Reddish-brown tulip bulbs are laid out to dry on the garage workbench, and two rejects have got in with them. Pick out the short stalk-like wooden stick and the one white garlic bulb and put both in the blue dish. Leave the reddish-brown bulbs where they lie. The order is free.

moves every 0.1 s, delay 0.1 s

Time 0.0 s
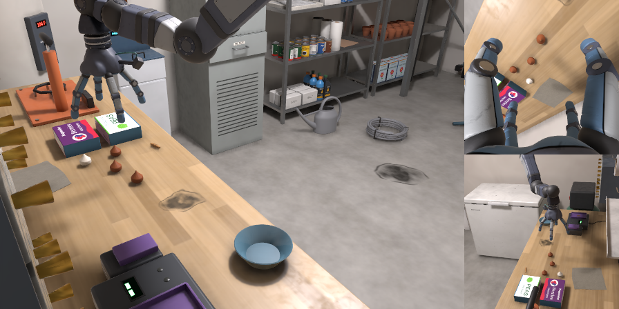C529 R422599485500600500416500446150t500414647i586500647m500586647r414500647e482552459

hold
B504500500
B513500500
B525501500
B538501500
B549501500
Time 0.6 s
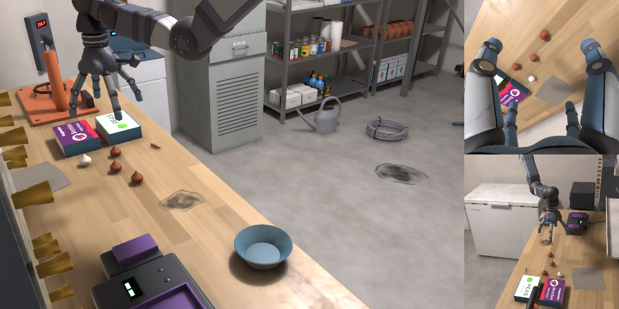C529 R417599492500600500416500446150t500414647i586500647m500586647r414500647e476552467

B557501500
B563501500
B566501500
B565501500
B562501500
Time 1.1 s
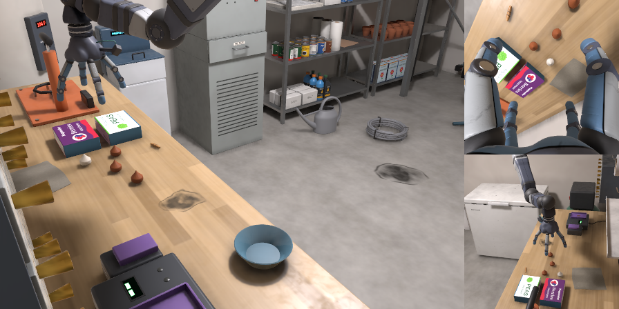C529 R398599520500600500416500446150t500414647i586500647m500586647r414500647e458552494

B557501500
B550501500
B539501500
B527501500
B515500500
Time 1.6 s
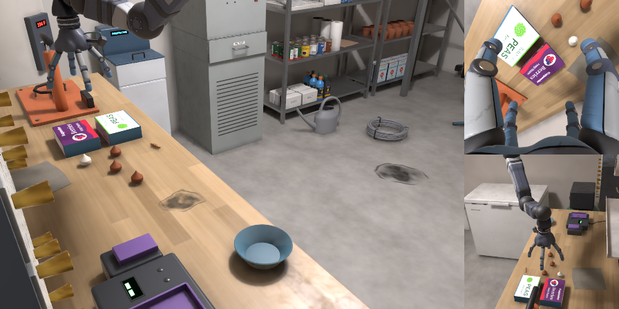C529 R385599539500600500416500446150t500414647i586500647m500586647r414500647e446552512

hold
hold
hold
hold
hold
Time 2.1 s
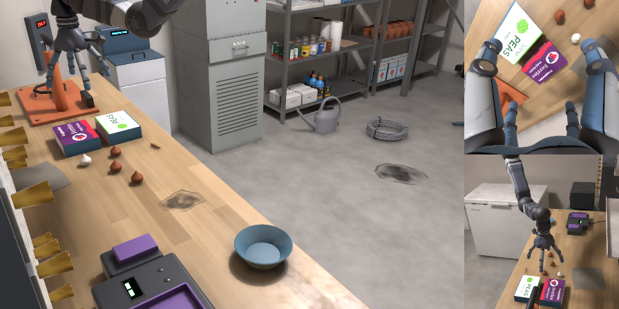C529 R384599541500600500416500446150t500414647i586500647m500586647r414500647e444552515

R501509492500504500500t500502500i499500500m500499500r501500500
R503519483500509500500t500505500i495500500m500495500r505500500
R505527474500513500500t500508500i492500500m500492500r508500500
R505531471500516500500t500510500i490500500m500490500r510500500
R505533468500517500500t500510500i490500500m500490500r510500500
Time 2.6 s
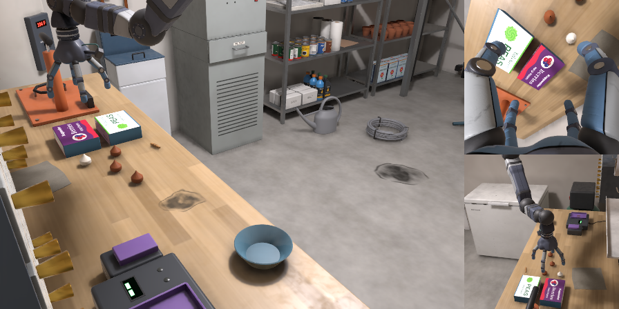C529 R385607533500600500409500458142t500421647i579500647m500579647r421500647e446556511

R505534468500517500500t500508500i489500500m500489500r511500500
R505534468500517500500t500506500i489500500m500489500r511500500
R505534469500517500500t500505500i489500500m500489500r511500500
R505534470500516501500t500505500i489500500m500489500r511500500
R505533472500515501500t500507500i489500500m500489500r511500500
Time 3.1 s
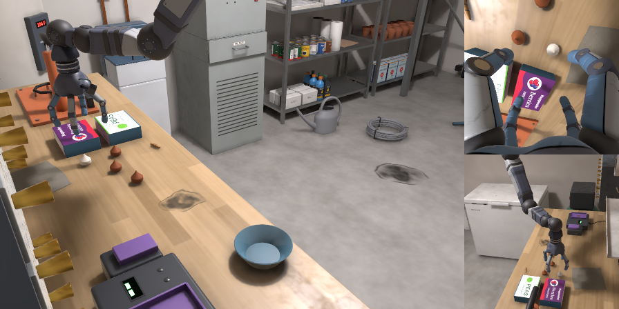C529 R388625516501600500401501488114t500433647i563500647m500563647r437500647e452563502

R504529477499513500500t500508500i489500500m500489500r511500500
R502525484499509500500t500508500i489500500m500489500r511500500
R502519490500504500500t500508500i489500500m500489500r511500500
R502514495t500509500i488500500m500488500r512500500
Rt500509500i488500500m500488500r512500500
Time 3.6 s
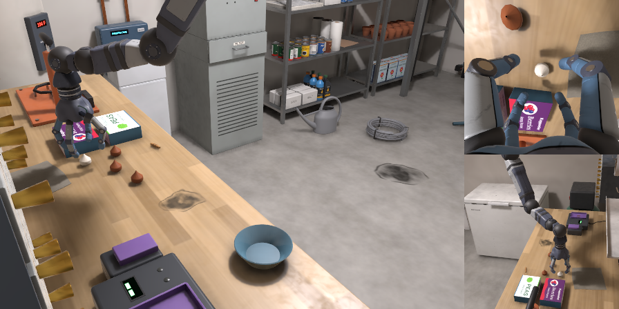C529 R390639507501600500400501505083t500446647i545500647m500545647r455500647e455565497

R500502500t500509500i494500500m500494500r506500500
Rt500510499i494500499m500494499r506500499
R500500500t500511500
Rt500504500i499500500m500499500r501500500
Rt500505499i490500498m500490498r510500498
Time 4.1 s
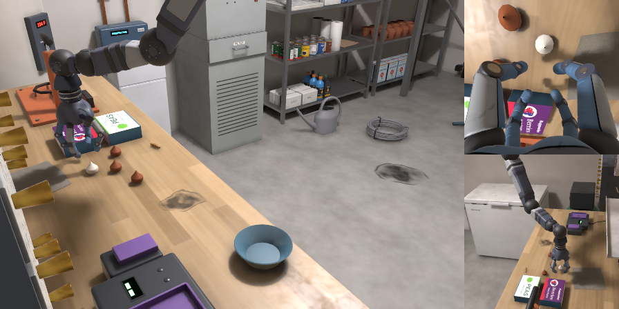C529 R390640506500600500400500505060t500461647i536500646m500536646r464500646e455565497

Rt500512496i480500493m500480493r520500493
R502499497500504500500t500504500i500500501m500500501r500500501
R506498492500510500500t500504500i499500500m500499500r501500500
R510498488500514500500t500497502i511500503m500511503r489500503
R510498488500515501500i506500501m500506501r494500501
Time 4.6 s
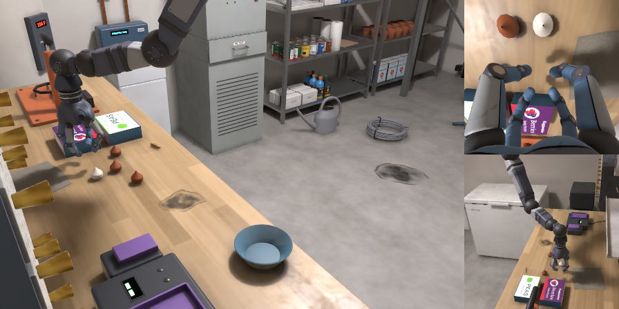C529 R392639504500600500401500517047t500467646i529500645m500529645r471500645e457567495

R510498488500513500500
R510498487500509500500
R509500488500505500500
R508503491
R504502495
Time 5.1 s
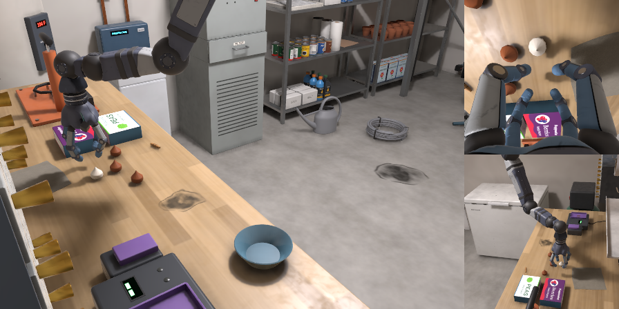C529 R396639498500600500405500531053t500465647i534500646m500534646r466500646e462570493

R501501498
hold
hold
R501499499500499500500
R505499494500493500500
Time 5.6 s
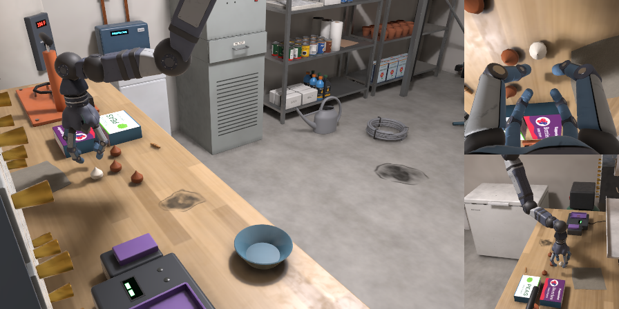C529 R397639497500600500405500531053t500465647i534500646m500534646r466500646e463570493

R509499488500487500500
R512499484500486500500
R511499484500488500500
R510501487500493500500
R507503490
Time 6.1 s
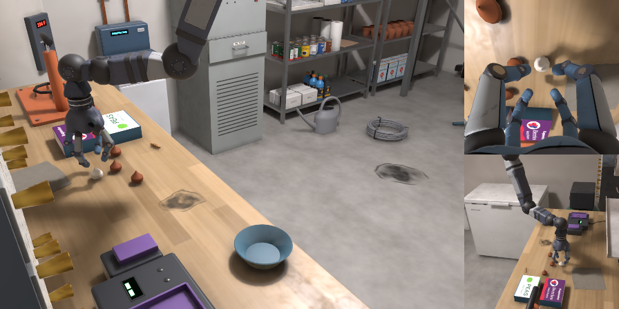C529 R402639490500600500401500511053t500465647i534500646m500534646r466500646e469573490

hold
R501501498
hold
hold
hold
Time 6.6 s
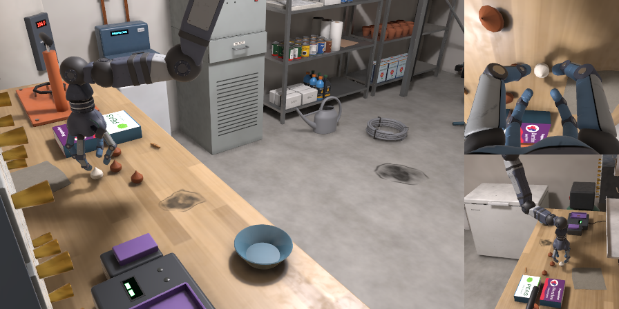C529 R403640488500600500401500511053t500465647i534500646m500534646r466500646e470573490

R500510501
R500520501
R500523500
R499520500
R500515500
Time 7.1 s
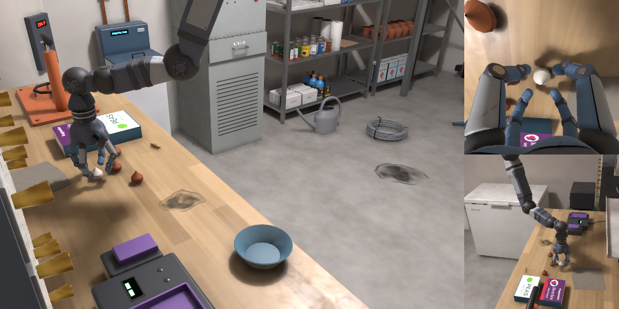C529 R403647489500600500401500511053t500465647i534500646m500534646r466500646e469573490

R500510500
R500505500
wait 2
Rt500502500i499500500m500499500r501500500
Rt500505500i496500500m500496500r504500500
hold
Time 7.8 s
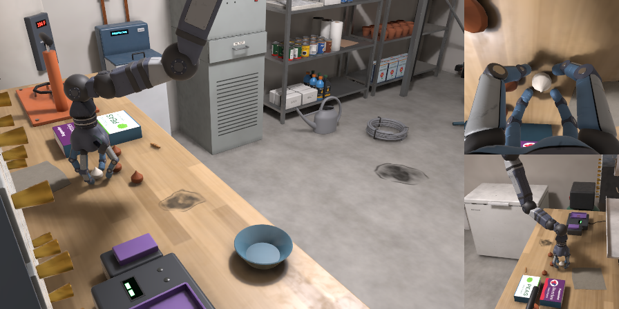C529 R403651489500600500401500511053t500466647i534500646m500534646r466500646e468573490

Rt500505500i496500500m500496500r504500500
Rt500505500i496500500m500496500r504500500
Rt500505500i496500500m500496500r504500500
Rt500505500i496500500m500496500r504500500
Rt500505500i496500500m500496500r504500500
